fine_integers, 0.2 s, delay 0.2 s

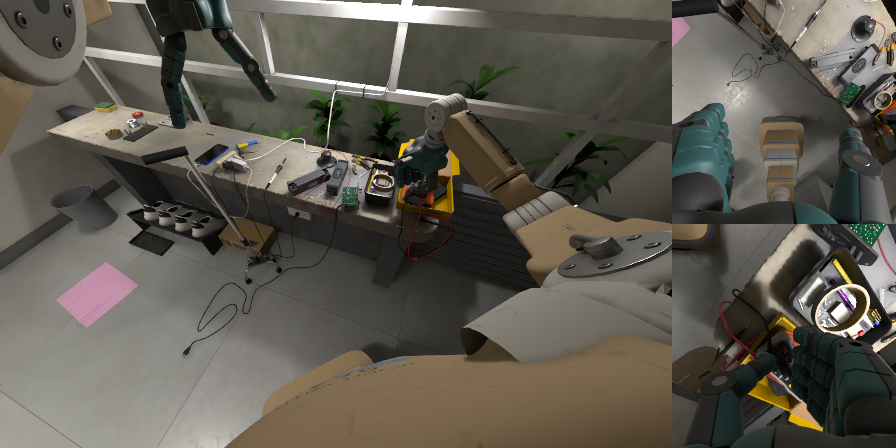R 533 -545 116, 13 -10 -99, 99 0 14, 23, tips 0 -26 180, 43 23 184, 14 23 184, -14 23 184, -43 23 184. L 660 -33 434, 1 0 -100, 0 -100 0, 156, tips 0 97 180, 43 -93 183, 14 -93 183, -14 -93 183, -43 -93 183. Camera 101 -37 635, 57 -26 -78, -42 -91 0
53321,-54493,11557,21155,20924,398,2278,0,-2560,17998,4273,2298,18370,1425,2299,18370,-1424,2299,18370,-4273,2299,18370,65961,-3301,43433,31392,26,135,15640,0,9661,18023,4273,-9337,18344,1424,-9337,18344,-1425,-9337,18344,-4273,-9337,18344

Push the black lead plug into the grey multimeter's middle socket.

53323,-55036,11561,23632,17886,500,2312,0,-2553,17985,4273,2310,18365,1424,2310,18365,-1424,2310,18365,-4273,2310,18365,65940,-3276,43453,31389,23,141,15640,0,9662,18022,4273,-9339,18343,1424,-9339,18343,-1424,-9339,18343,-4273,-9339,18343
